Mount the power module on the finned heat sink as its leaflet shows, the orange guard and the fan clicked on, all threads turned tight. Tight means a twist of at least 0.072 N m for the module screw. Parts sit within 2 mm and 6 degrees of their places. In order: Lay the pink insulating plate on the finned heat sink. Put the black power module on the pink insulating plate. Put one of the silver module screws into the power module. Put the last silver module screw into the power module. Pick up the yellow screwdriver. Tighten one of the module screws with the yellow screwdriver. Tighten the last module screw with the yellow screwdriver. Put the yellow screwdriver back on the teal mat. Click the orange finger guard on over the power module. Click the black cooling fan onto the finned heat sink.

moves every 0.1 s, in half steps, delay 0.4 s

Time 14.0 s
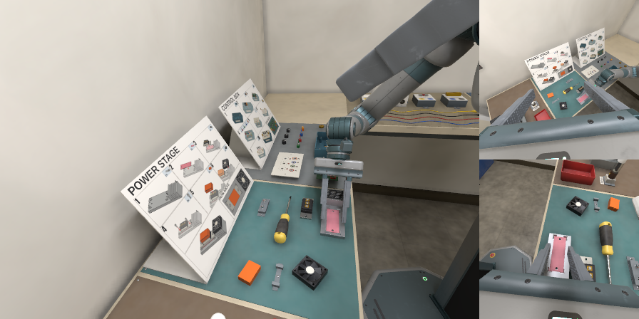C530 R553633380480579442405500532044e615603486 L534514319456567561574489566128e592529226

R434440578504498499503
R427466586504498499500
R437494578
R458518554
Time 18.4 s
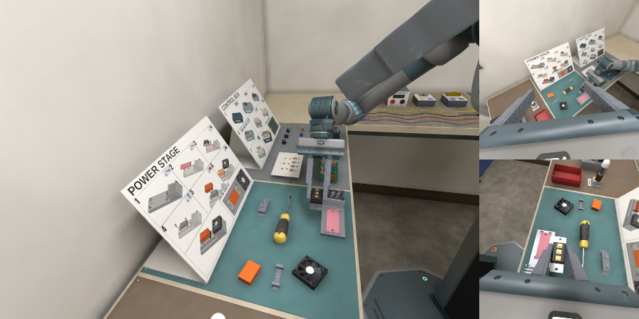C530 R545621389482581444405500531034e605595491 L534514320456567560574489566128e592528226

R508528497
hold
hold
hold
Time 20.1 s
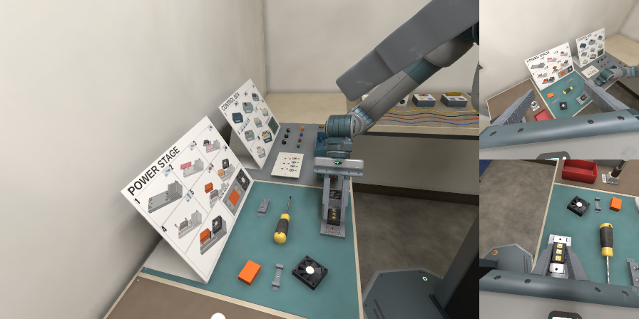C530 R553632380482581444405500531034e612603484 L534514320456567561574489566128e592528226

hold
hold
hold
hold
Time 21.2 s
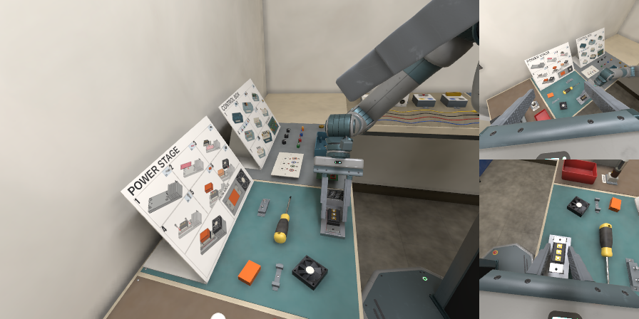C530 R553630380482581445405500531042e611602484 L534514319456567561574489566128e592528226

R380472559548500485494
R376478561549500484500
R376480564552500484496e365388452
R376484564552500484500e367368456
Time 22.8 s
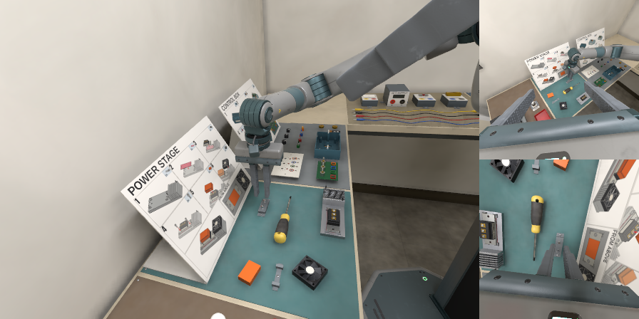C530 R505622402500600500405500532022e560563467 L534514320456567560574489566128e593528226

R504540504
R504554504
R503554503
R503542503
R501532501
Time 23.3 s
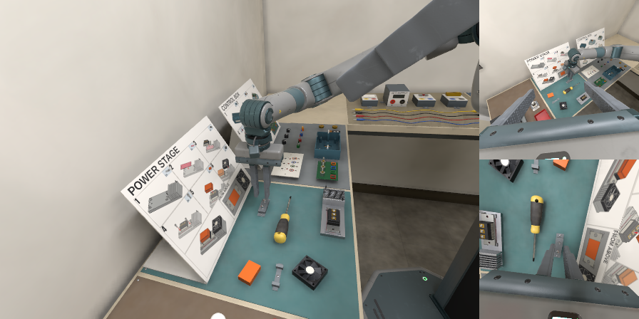C530 R505623402500600500405500532022e560564467 L534514319456567561574489566128e593528226

R503520503
hold
hold
hold
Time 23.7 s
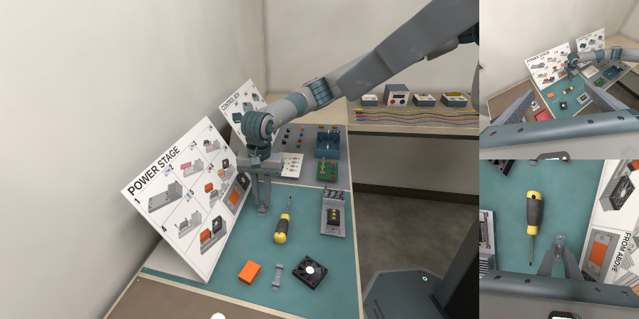C530 R505631402500600500405500531022e562567466 L534514319456567560574489566128e593528226

hold
R501498501500500500478
hold
hold
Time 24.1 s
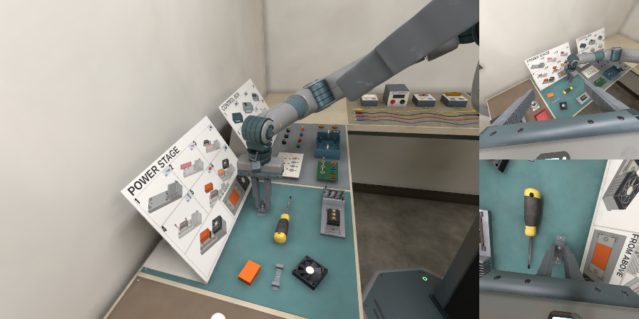C530 R505634402500600500405500531022e562568466 L534514319456567561574489566128e593528226

hold
hold
hold
R503490503
R503482503
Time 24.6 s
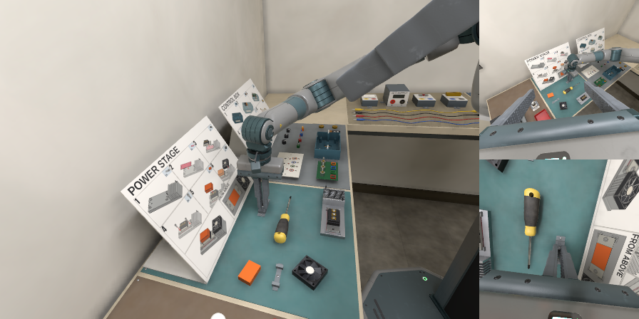C530 R505634402500600500405500531008e562568466 L534514319456567561574489566128e593528226

R503472503
R504462501
R511442500
R525424497
R561420489
R597430483e502480535
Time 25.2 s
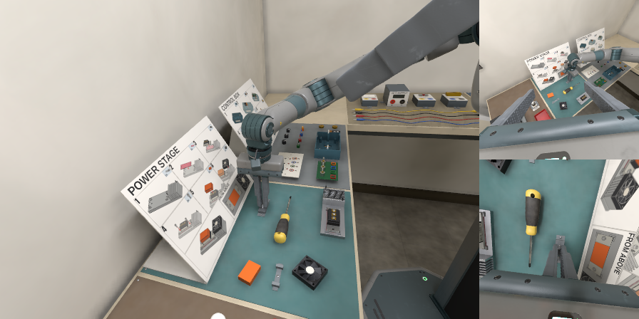C530 R505632402500600500405500531008e562567466 L534514319456567561574489566128e593528226

R630452479e505478544
R645470477e506478542
R652486476e505478535
R657498474e503484525
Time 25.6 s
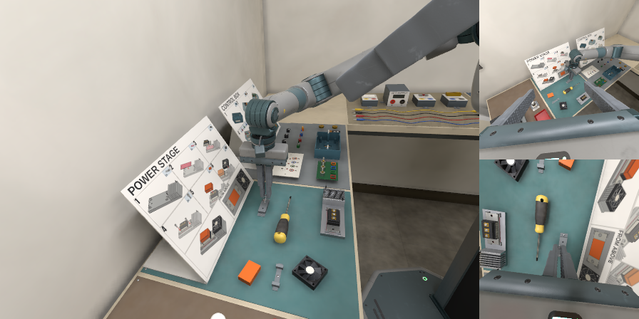C530 R510621401499600500405499531008e561564468 L534514319456567561574489566128e593528226

R657510474
R651522474
R627544479
R599562485
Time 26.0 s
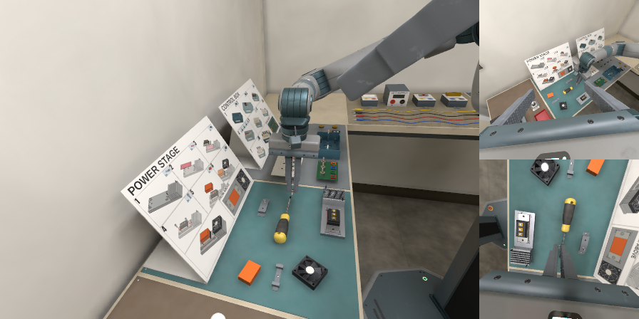C530 R531616397499600500405499531008e562561475 L534514319456567561574489566128e593528226

R561564492500500497500
R532552495
R513532498
hold
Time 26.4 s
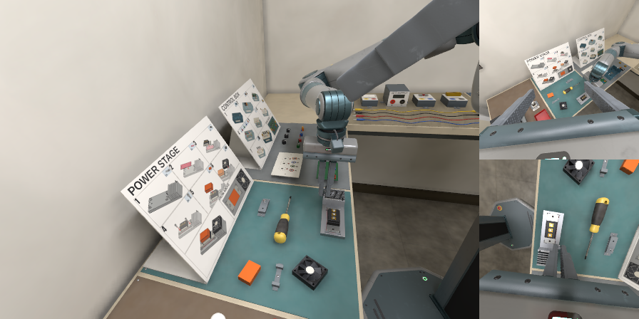C530 R552620393499600500405499531008e564563477 L534514319456567561574489566128e592529226

hold
R503500503
hold
hold
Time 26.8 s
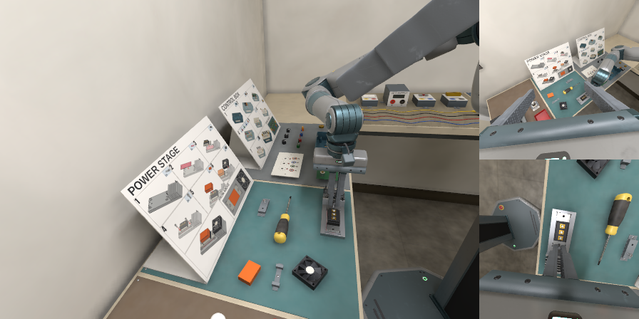C530 R557628392501600500405500531008e567569476 L534514319456567561574489566128e592529226

hold
R501502501500500497500
R503504500500500494500
R503506500
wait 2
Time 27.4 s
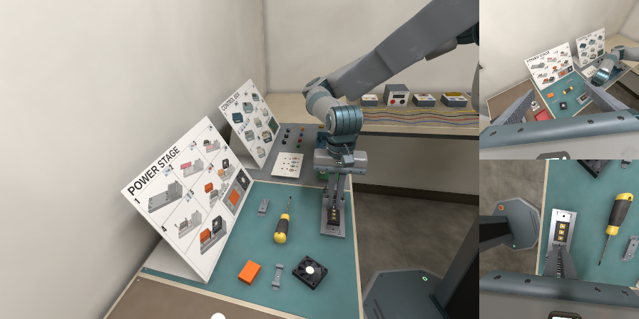C530 R558629392501600500405500531008e568569476 L534514319456567561574489566128e592529226

hold
R503498503
hold
hold
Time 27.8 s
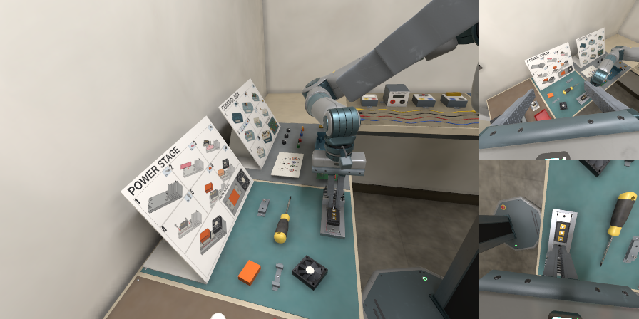C530 R558630392503600500405503531008e568570476 L534514319456567561574489566128e592529226

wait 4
R501500504499500501500
R501500504497500503500
R501506504
R501510501
R501514501
R501516501
R501512501
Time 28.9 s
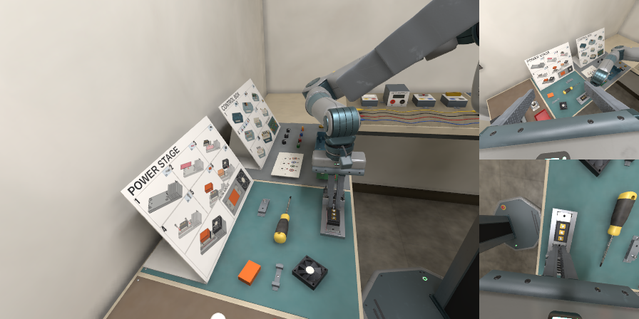C530 R558630393503600500405503531008e568570476 L534514319456567561574489566128e592529226

hold
hold
hold
R501500501499500501510
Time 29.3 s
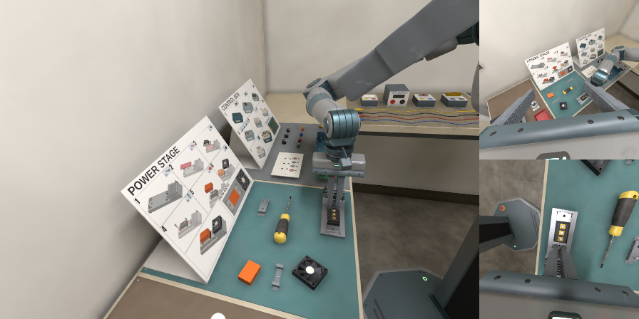C530 R558632393502600499405502531008e569571477 L534514319456567561574489566128e592529226

hold
hold
R503498503
hold
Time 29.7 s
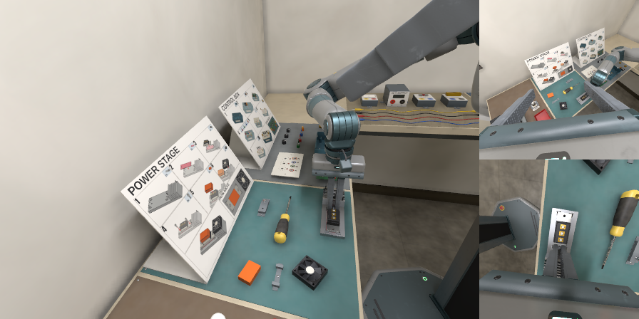C530 R558633393502600499405502531008e569571477 L534514319456567561574489566128e592529226

hold
R501484501
R499468501
R482452507
R462444513
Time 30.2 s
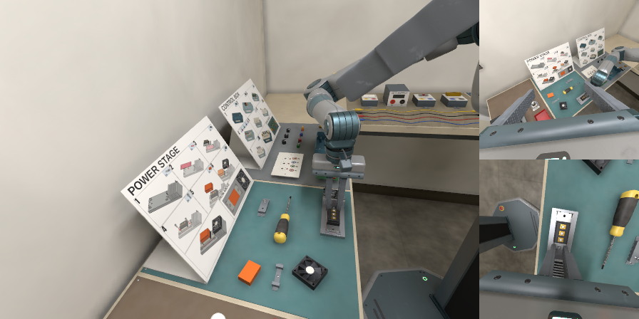C530 R558633393501600499405502531018e569571477 L534514319456567561574489566128e592529226

R430448523
R403454531500500500503
R386462537
R376466538501502501500
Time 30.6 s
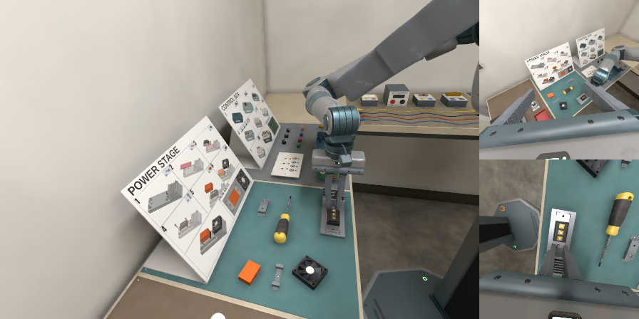C530 R556628393501600499405502531018e568569477 L534514319456567561574489566128e592529226

R373472541
R372474540
R370478541
R373482538501500504500
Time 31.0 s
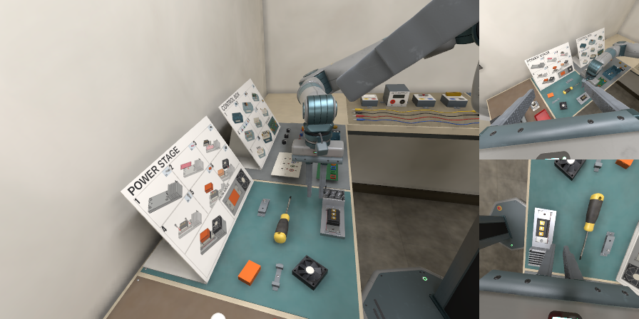C530 R542622397502600499405502531021e565562479 L534514319456567560574489566128e592529226

R384498535
R406514531
R438528523
R468532513
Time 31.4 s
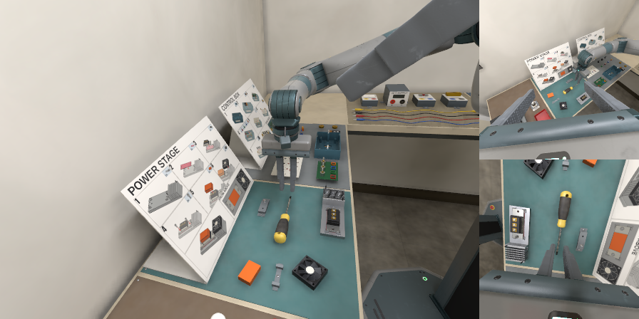C530 R522618403502600499405502532021e562556479 L534514319456567560574489566128e592528226

R489526506
hold
hold
hold
